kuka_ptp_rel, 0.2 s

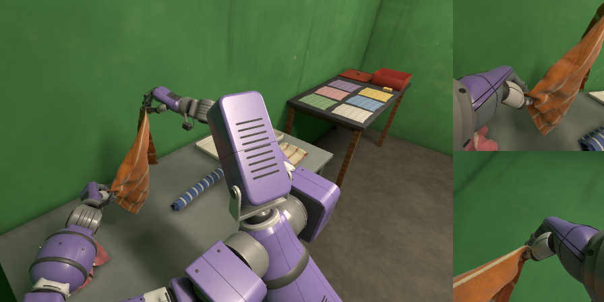R joints 123 35 -54 109 34 -62 52, 611 -30 1303, 76 31 -57, 53 22 82, 0, tips 15 39 125, 21 50 126, 4 49 125, -12 47 122. L joints 130 70 -98 115 65 -23 75, 583 159 1061, 28 -68 -68, -94 -6 -33, 0, tips 13 -45 123, 21 -52 126, 2 -47 124, -12 -47 122. Torso joints 370. Base. Camera -134 419 1702, 53 -64 -56, -75 -67 5

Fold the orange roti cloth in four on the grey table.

R: PTP_REL {A1 -0.22, A2 1.43, A3 0.02, A4 0.54, A5 0.72, A6 -1.48, A7 -0.48}
L: PTP_REL {A1 0.63, A2 -0.62, A3 2.26, A4 1.20, A5 -7.07, A6 -4.42, A7 2.45}
